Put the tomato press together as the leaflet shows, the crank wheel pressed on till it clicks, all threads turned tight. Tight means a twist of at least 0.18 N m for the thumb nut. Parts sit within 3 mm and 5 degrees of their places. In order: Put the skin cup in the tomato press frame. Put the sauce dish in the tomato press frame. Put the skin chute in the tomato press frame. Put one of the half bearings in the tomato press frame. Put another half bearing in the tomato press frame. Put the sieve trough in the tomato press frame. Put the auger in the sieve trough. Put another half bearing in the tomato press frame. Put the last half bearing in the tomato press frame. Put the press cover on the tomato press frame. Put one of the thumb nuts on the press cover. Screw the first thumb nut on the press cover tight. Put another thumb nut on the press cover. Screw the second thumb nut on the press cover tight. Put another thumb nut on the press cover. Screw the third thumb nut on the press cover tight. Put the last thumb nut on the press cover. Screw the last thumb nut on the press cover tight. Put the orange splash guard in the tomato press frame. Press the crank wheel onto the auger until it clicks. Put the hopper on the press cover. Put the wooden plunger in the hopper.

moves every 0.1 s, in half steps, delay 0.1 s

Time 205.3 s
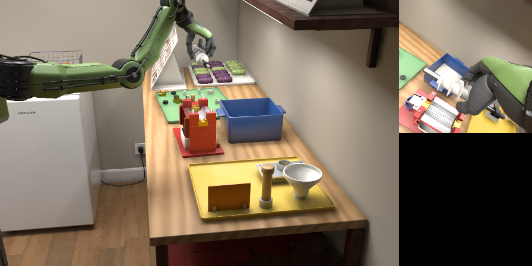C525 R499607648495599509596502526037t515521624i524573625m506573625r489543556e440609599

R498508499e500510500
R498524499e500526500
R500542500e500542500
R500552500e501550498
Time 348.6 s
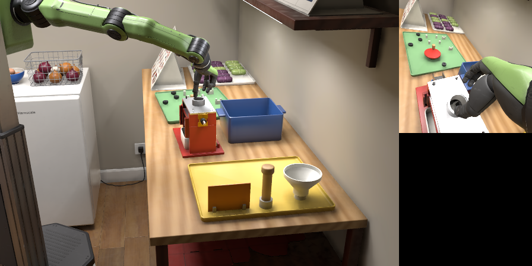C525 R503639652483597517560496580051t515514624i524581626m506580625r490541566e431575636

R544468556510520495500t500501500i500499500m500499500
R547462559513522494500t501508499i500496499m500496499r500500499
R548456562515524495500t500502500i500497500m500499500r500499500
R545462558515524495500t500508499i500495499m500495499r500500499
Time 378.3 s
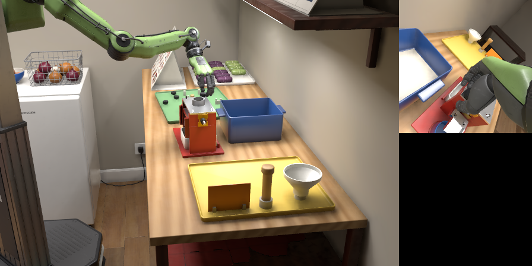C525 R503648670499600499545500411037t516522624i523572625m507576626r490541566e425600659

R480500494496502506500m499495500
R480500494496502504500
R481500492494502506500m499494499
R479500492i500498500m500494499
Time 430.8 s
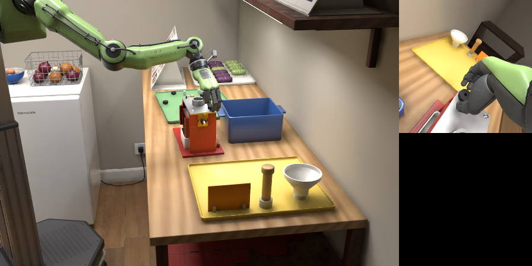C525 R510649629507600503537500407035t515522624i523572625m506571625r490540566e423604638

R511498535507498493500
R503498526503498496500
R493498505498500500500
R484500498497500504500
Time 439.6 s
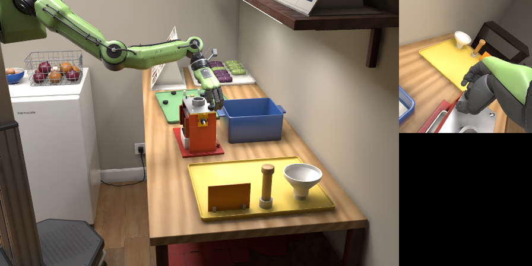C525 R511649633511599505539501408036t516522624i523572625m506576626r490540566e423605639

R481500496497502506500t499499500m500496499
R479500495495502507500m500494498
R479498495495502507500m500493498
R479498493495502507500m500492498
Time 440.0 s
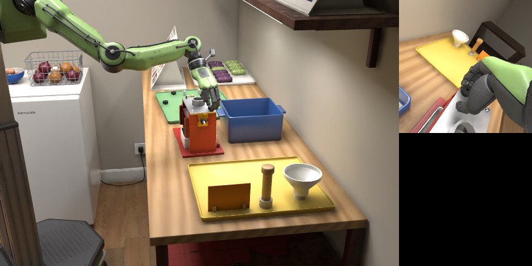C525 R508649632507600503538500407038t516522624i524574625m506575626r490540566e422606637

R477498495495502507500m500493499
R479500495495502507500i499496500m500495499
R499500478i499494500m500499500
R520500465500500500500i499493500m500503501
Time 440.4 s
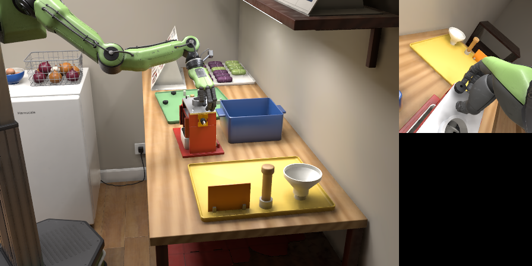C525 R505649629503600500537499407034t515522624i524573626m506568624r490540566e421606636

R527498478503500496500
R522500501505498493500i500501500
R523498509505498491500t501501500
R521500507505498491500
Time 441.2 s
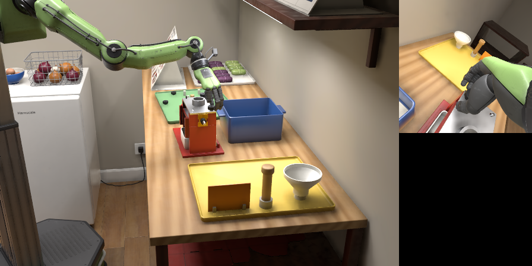C525 R512649633511599506538501408036t515522624i523572626m507575626r490540566e423605639

R479500497495500505500
R477500495495502507500m499495499
R479500495495502507500m499493498
R479500493495502507500m499492498
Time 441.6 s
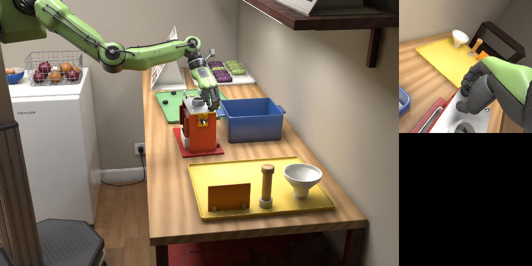C525 R508649632508600503538500407038t515522624i524574626m507575626r490540566e422606637

R477500495495502507500m499493498
R479498495497502506500i499495499
R499498478m500499500
R520500465i499492499m500502501
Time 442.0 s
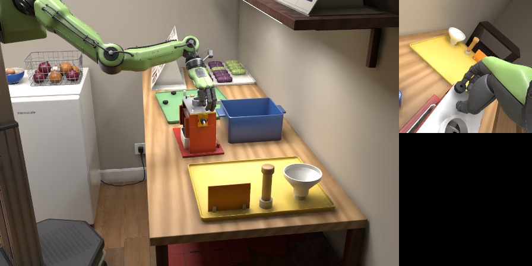C525 R506649628504600500537499407033t515522624i524572625m506569625r490540566e421606636

R525500478504500497500i500496500m500503501
R522500501505498493500i500501500
R523498507505498491500
R523498507505498491500i500502500
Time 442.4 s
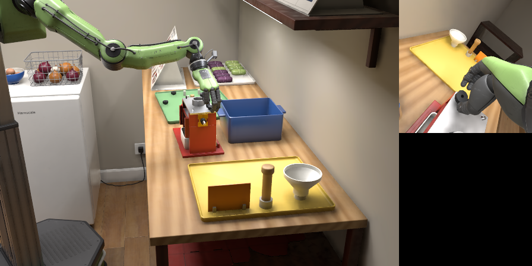C525 R511649628508600503538500408037t513519625i523571625m506571625r490540566e424603638

R513500524505498493500t503503500
R498502543505498495500
R486502532502500498500
R483498506496502503500
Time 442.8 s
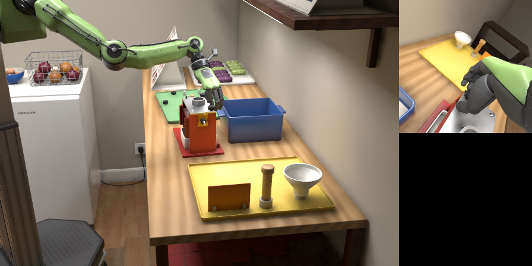C525 R512649633511599506539501408036t515522625i524572625m506575626r490540566e423605639

R479500495495502507500
R477500495495502507500t500499500m500494499
R477498495495502507500m500493498
R481498492495502507500m500492498
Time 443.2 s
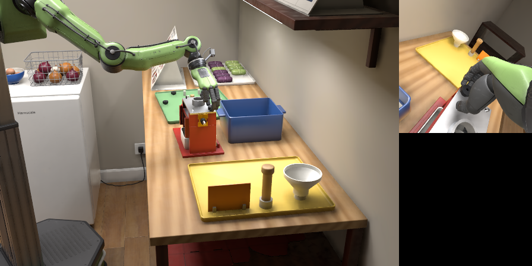C525 R508649632507600503538500407038t515522625i524574626m507575626r490540566e422606637

R485500496
R492500499i499496500m500495499
Ri499495500
Ri499493499m500498499
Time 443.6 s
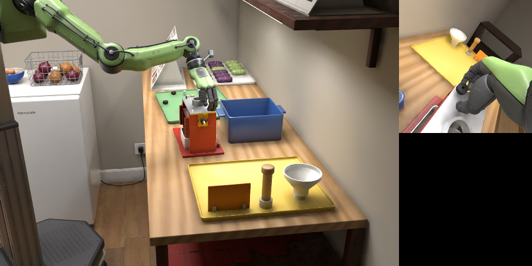C525 R506649631506600501538499407036t515522625i524576626m507569625r490540566e421606637

Rm500500499
R494500503i498492499
R486498502499502504500i498492499m499501500
R487498494497502504500m500502501
R507500475i499490498
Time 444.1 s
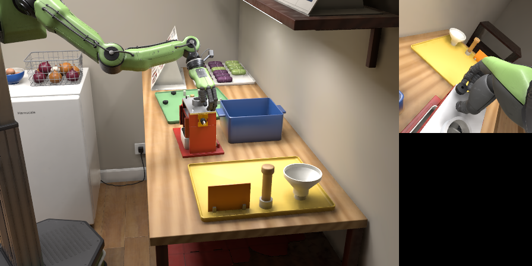C525 R505649631504600500537499407036t515521625i524575626m506569624r490540566e421606636

R522500469502500500500m500502501
R526498486503498496500i500498500
R523500505505498493500i501504501
R523500507505498491500i501505501
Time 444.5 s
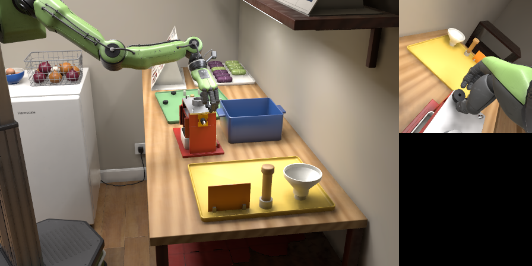C525 R509649627505600502538500407034t514520625i523567625m506572625r490540566e423603637

R520500512505498491500t502503500
R506500531505498493500i500502500
R493500541i500501500
R485500522500500500500
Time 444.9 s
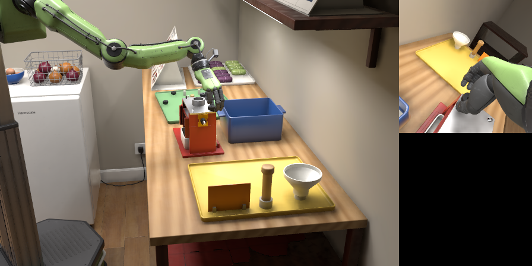C525 R512649632510599506539501408034t515522625i524571625m506572625r490540566e423604639

R482498500497502504500
R479500495497502506500t500499500
R477500497495502507500m500494499
R479498495495502507500m500493498
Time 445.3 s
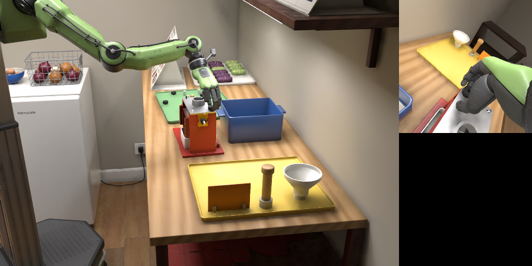C525 R509649632508600503538500407038t515522625i524573626m507577626r490540566e422606638

R479500493495502507500m500492498
R477500495495502507500m499493498
R485500490i498495500
R506500473i498493499m500501500
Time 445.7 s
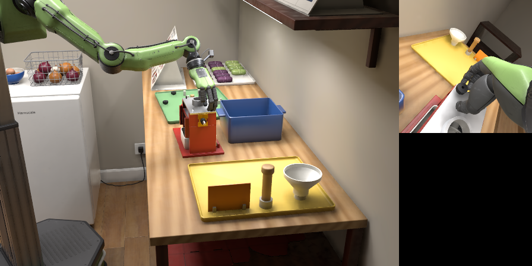C525 R505649631504600500537499407036t515522625i525577626m506569624r490540566e421606636

R522498467i498493499m500503501
R526498486503500496500i500498500
R523500505505498493500i501501500m500502501
R523500507505498491500t501501500i501502500
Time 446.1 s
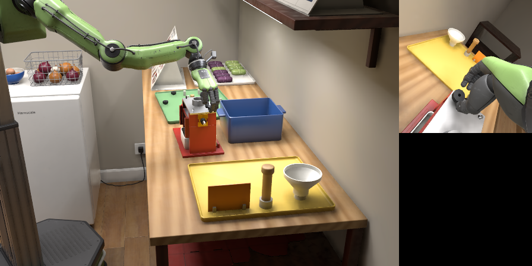C525 R510649627506600502538500407036t513520625i523570625m506571625r490540566e423603637

R520500512505498491500t502503500
R506500531505498493500i500501500
R493500541
R485500524500500500500
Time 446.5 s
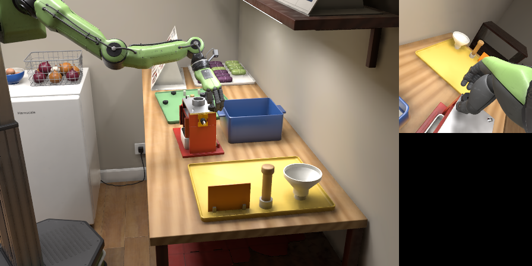C525 R512649632510599506539501408035t515522625i524571625m506572625r490540566e423604639

R482498502496502503500
R479500495497502506500t500499500
R477500495495502507500m499494498
R479500495495502507500m499493498
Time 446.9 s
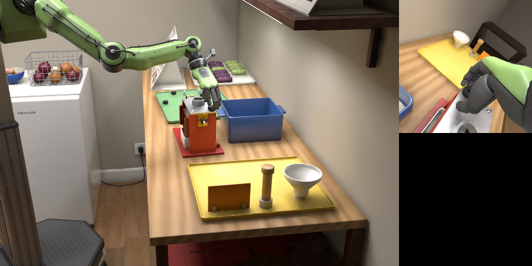C525 R509649632508600504538500408037t515522625i524572625m507577627r490540566e422606638

R479500493495502507500m499492498
R477498495495502507500m500493498
R485500490497502506500i499495500
R506500473i498493499m500501500
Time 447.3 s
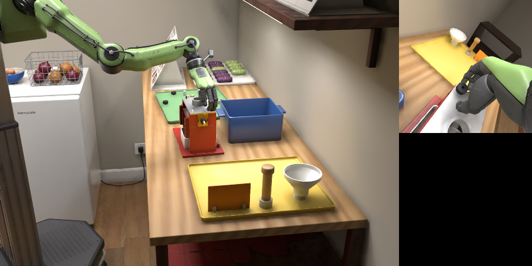C525 R505649630504600500537499407036t515522625i524576626m506568624r490540566e421606636

R522498467502500500500i499493499m500503501
R526498486503500496500i500498500
R523500505505498491500i500501500m500502501
R523500507505498491500t502501500
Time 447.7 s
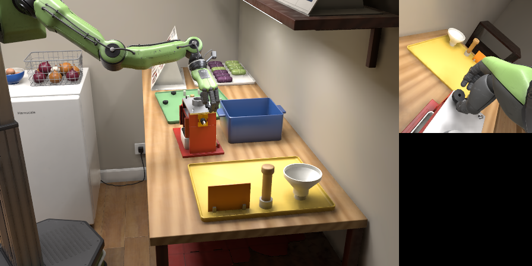C525 R509649627505600502537500407035t513520625i524570625m506571625r490540566e423603637

R520500512505498491500i500502500
R506500531505498493500t502503499
R493500541
R485500522500500500500t500501500
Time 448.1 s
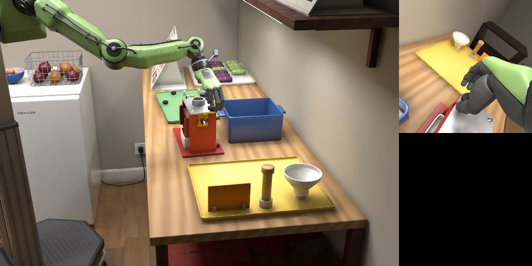C525 R512649632511599506539501408035t516522624i523572625m506572625r490540566e423604639

R482498502497502504500t499500500
R479500497497502506500m500496499
R477500495495502507500m500494498
R479500493495502507500m499492498
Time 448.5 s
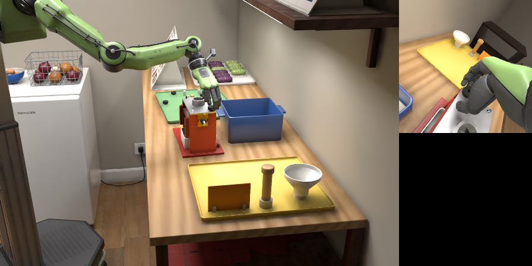C525 R509649632508600503538500408038t515522624i524573625m507577626r490540566e422606638

R479500493495502507500m499492498
R477498497495502507500i499496500m499494499
R485498492m500496499
R506500473i499493499m500501500
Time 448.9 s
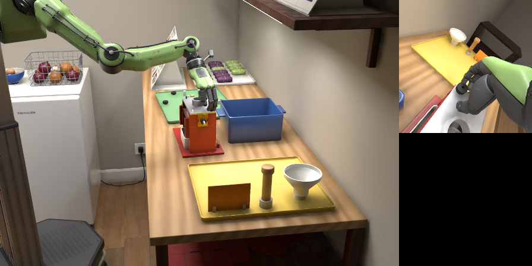C525 R505649631504600500537499407036t515522624i524577626m506569624r490540566e421606636

R522500467i499493499m500503501
R526498484503500496500i500498499
R523500505505498493500i500501500
R523500509505498491500
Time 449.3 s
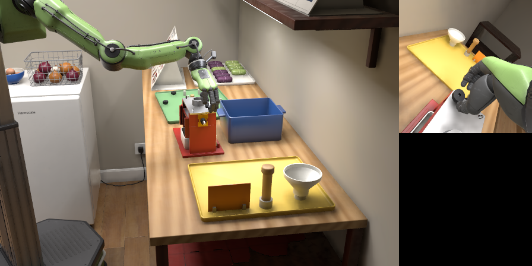C525 R509649627505600502537500407035t512521624i523570625m506571625r490540566e423603637

R520500512505498491500t503502500
R508500531505500493500t503502500
R493500541503500496500
R485500524500500500500t501500500
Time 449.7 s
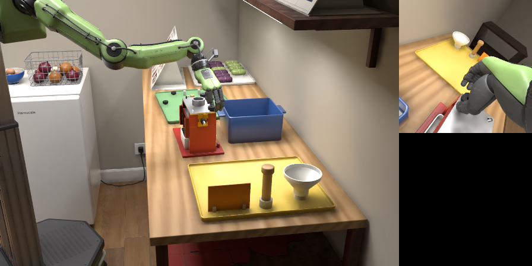C525 R512649632511599506538501408035t515522624i523571625m506571625r490540566e423604639

R486498502496500503500t499500500
R489500495t499500500m500495499
hold
Rm500494498
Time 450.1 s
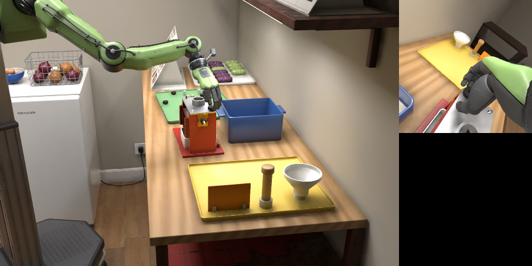C525 R510649633510599504539500408037t515522624i523571625m507576626r490540566e422605638

Rm499493498
R494500501500502502500m499492498
R486498502499502504500m499492498
R480498499497502506500m499491497
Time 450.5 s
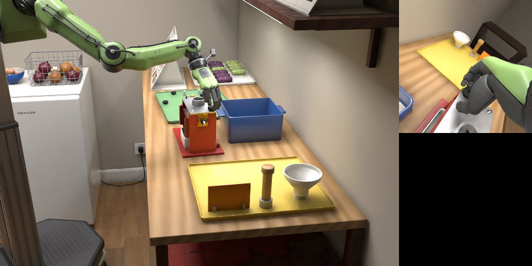C525 R510649632510599504538500407037t515522624i523571625m507576626r490540566e422605638

R477498495495502507500m499490497
R477500495495502507500i500499500m499490497
R478498499495502507500m500492498
R485498492i499495499m500496499
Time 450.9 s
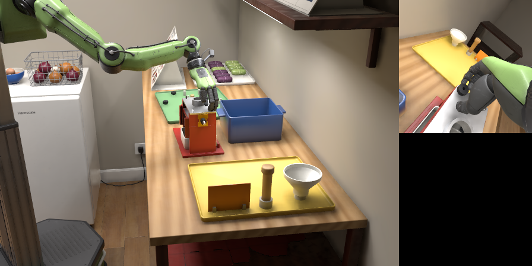C525 R506649631505600501537499407035t515522624i525577626m506566623r490540566e421606636

R506500473i499493499m500502501
R522500467i499493499m500506502
R526498484503498496500i500498500
R523500505505498493500i500501500m501504501
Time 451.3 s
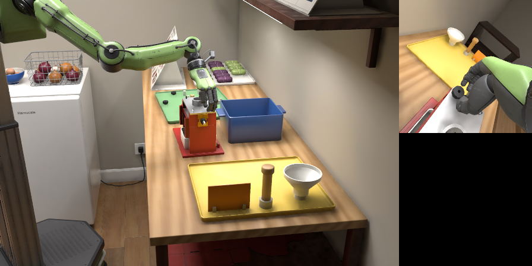C525 R508649627504600501537499407033t515521624i524570625m506569625r490540566e423604637

R523500509505498491500
R520500512505498491500t503502500
R508500531505498493500
R493500541
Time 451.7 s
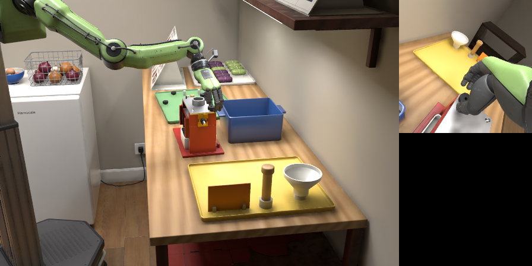C525 R512649629510599504538500408035t515521624i524572625m507572625r490540566e424603639

R485500524500500500500
R482498502497502504500
R479500495497502506500m499495499
R477500495495502507500
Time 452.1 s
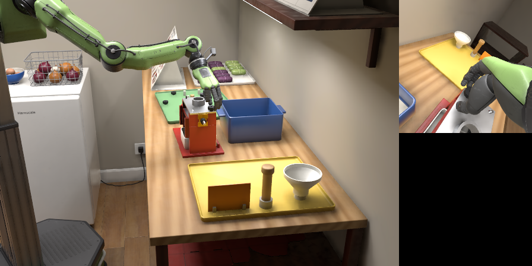C525 R510649633509599504538500408038t515522624i524572625m508577626r490540566e422605638

R477500493495502507500m498492498
R477500493495502507500m498491498
R475500495495502507500m499491498
R479498495i498495500
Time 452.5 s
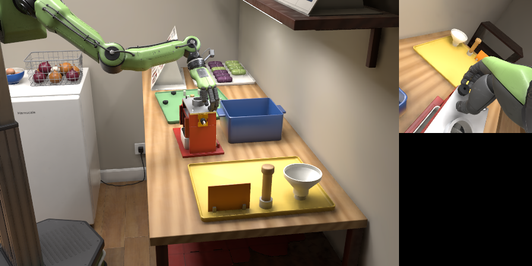C525 R507649632506600501538499407037t515522624i526577626m506571625r490540566e421606636

R494500487i497492500m500499500
R508498485500498502500i498491499m501503501
R515498494499490504500i499493499m501504501
R517500504497482504500i500499500
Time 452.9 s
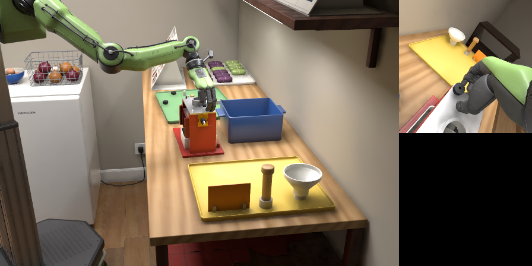C525 R506649629503600500539499408033t515522624i523570625m506569625r490540566e422605637

R515502506497478504500i500501500
R511500507495476505500i501502500
R507498505495478507500
R503498504493478507500
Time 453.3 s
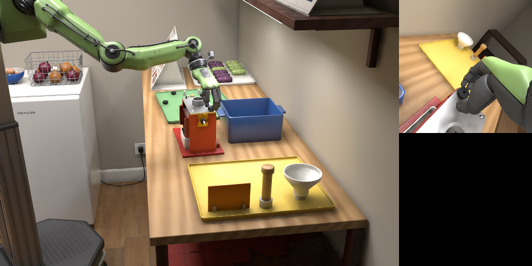C525 R509649630500600497553498415034t515522624i524571625m507571625r490540566e422605637

R502500502493478509500
R502500500493482507500
R500500500497490504500
hold
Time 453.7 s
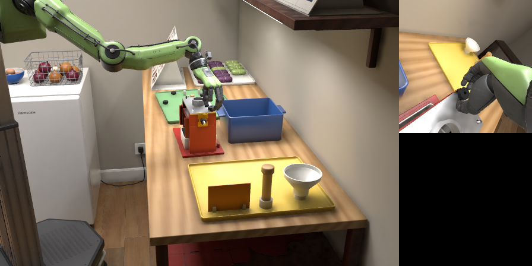C525 R509649630495600492564497424035t515522624i524572625m507571625r490540566e422605637

hold
Rt500502500i500498500m500498500
Rt500505500i500495500m500495500
hold
Rt500504500i500495500m500495500
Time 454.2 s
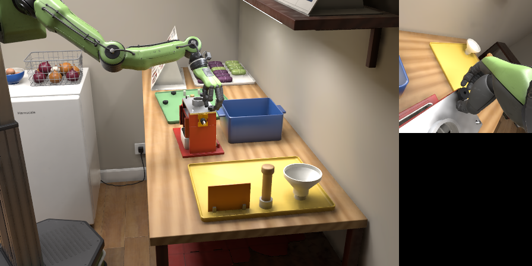C525 R509649630494600492565498424029t515525624i524569625m507569625r490540566e422605637

Rt500504500i500495500m500495500
Ri500495500m499500500
Rt499504500i499500500m500501500
Rt500499500i499498499m500498499
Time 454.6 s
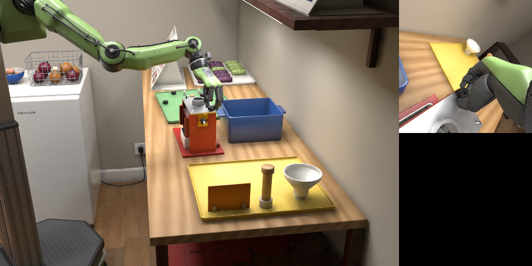C525 R509649630495600492565497424022t515529624i524565626m506566626r490540566e422605637

Rt500508498i499494498m500494498r500500499
Rt502517494i499488497m499489496r500500497
Rt503526490i498484495m499485494
R498498502503510496500t502523491i498486496m500488495r500500497
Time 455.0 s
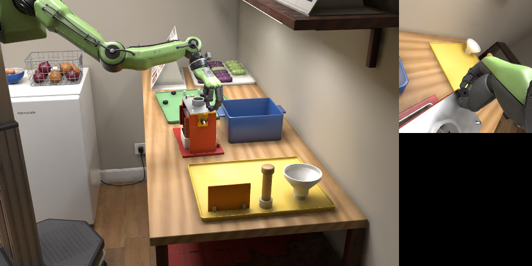C525 R509649630494600492565498424018t515531624i524564625m506564625r490540563e422605637

R498498500509524489500t502516495i498490497m500491497r500500497
R498498498510532487500t503518494i498488497m500490496
R496498499512534486500t504522492i497488496m499488495r500500497
R496498501510534487500t506525491i497486496m499487495r500501497
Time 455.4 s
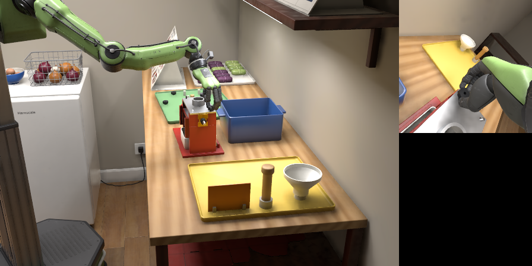C525 R509649630502600499548498412018t512531624i525563626m506565625r490540560e422605637

R496498501510534487500
R496498499510534487500i498486495r500501498
R496498501510534487500t508524491r500501498
R496498501511534489500
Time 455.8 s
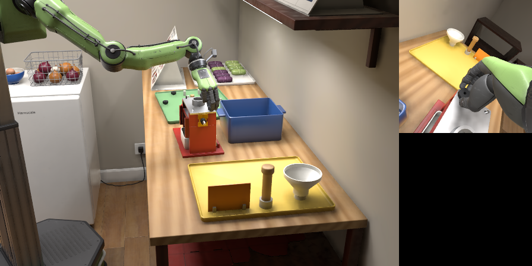C525 R509649630513599505526502403018t512531624i525563626m506565625r490542557e423604638

R496498501511534489500
R496498501511536489500
R496498501511534490500t509525490r500501499
R496498501507524495500
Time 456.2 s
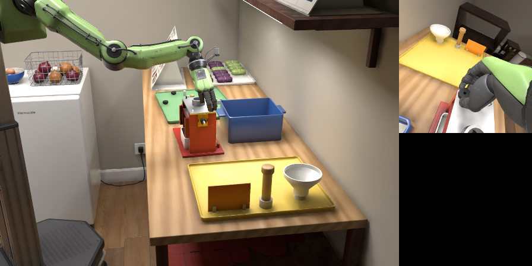C525 R509649630523597508500508400018t512531624i525562625m506565625r490543556e424603640

hold
Rt510525490
R496498503
Rt509522492i497490496m500488496
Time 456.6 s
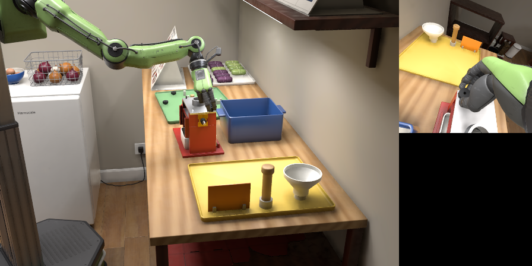C525 R509649630524597508498509400017t514531624i525562625m506565625r490543555e424603640

Rt502509498i499496499m500495499
Rt497499500i500501500m500501500
Rt497498500i500502500m499502500
Rt498497500i500503500m499503500
R498500502500500500500t499496500i500503500m500503500
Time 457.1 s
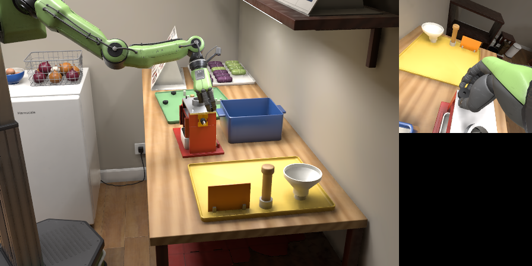C525 R509649630524597508497509400023t513529624i525565625m506568625r490543555e424603640

Rt501493500i499507500m500506500r500498504
Ri499508500m501504500r500499505
Rt502496500i499505500m500502500r500499506
Ri499501500r500499506
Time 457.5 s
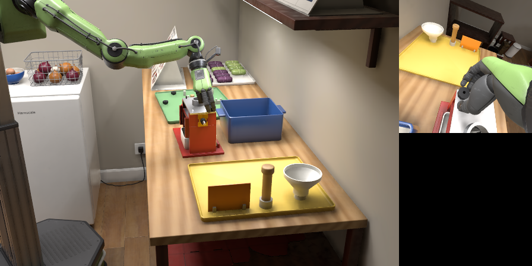C525 R509649630524597508497509400036t513522624i524573626m506573625r490542560e424603640

Rr500499505
R500498500496488503500t501500500r500499504
R502498500493476507500
R502498500491468509500
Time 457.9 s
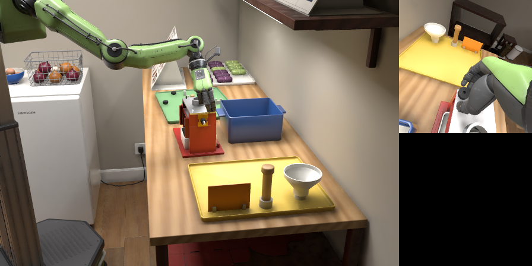C525 R509649630521598508505507400035t515522624i524572625m506572625r490540566e424604639

R502498502489466510500
R502500502489466511500
R502500502490466513500
R502500502490466513500
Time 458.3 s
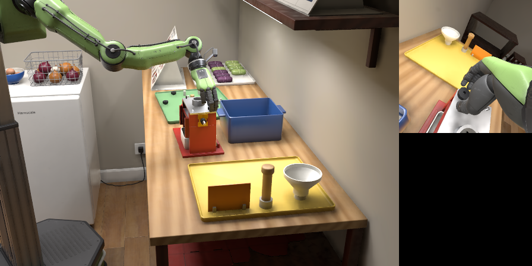C525 R509649630511599504530501404035t515522624i524572625m506572625r490540566e423604638

R502500502490468513500
R502500502490468513500
R503498504490468513500
R503500504490466513500
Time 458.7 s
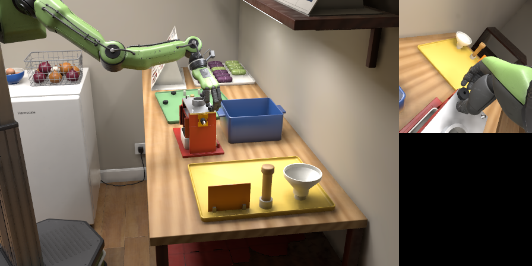C525 R509649630500600498551498414035t515522624i524572625m506572625r490540566e423604637

R503500504489468511500
R500500502491478507500
hold
hold
